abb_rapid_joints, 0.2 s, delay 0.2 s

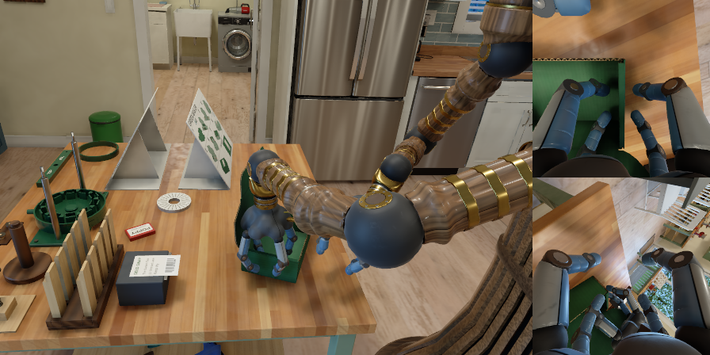R joints 86 41 -136 137 11 -53 41, 475 15 117, 53 58 -61, 64 20 74, 103, tips 0 -61 179, 62 0 179, 0 62 179, -62 0 179. L joints 18 70 -100 84 75 -81 9, 648 -28 51, -9 2 -100, -51 86 6, 62, tips 0 42 177, 41 -1 177, 1 -40 177, -38 2 177. Torso joints 392. Base. Camera 663 789 748, 0 -88 -48, -100 -3 5
T_ROB_R: MoveAbsJ [86.3,41.3,-136.0,137.0,11.3,-53.2,40.6], vmax, fine, tool0;
T_ROB_R: g_MoveTo 103.4;
T_ROB_R: Set_thumb [0.0,-61.4,179.1];
T_ROB_R: Set_index [61.5,0.4,179.0];
T_ROB_R: Set_middle [0.4,61.6,178.8];
T_ROB_R: Set_ring [-62.2,-0.4,178.7];
T_ROB_L: MoveAbsJ [17.9,69.9,-99.8,83.6,74.9,-81.4,9.5], vmax, fine, tool0;
T_ROB_L: g_MoveTo 61.8;
T_ROB_L: Set_thumb [0.0,41.5,177.4];
T_ROB_L: Set_index [40.7,-0.6,177.5];
T_ROB_L: Set_middle [1.0,-39.8,177.1];
T_ROB_L: Set_ring [-38.0,1.9,177.0];
Set_torso [392.2];
Set_base [0.0,0.0,0.0];

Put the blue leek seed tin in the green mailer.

T_ROB_R: MoveAbsJ [81.2,37.6,-125.1,141.3,19.4,-78.3,45.0], vmax, fine, tool0;
T_ROB_R: g_MoveTo 103.6;
T_ROB_R: Set_thumb [0.0,-61.5,179.1];
T_ROB_R: Set_index [61.7,0.4,179.0];
T_ROB_R: Set_middle [0.4,61.7,178.7];
T_ROB_R: Set_ring [-62.2,-0.4,178.8];
T_ROB_L: MoveAbsJ [26.6,72.9,-95.7,94.6,78.3,-82.7,11.8], vmax, fine, tool0;
T_ROB_L: g_MoveTo 68.5;
T_ROB_L: Set_thumb [0.0,44.5,178.4];
T_ROB_L: Set_index [43.7,-0.1,178.4];
T_ROB_L: Set_middle [-0.2,-44.0,178.3];
T_ROB_L: Set_ring [-44.0,-0.1,178.9];
Set_base [0.0,0.1,0.0];
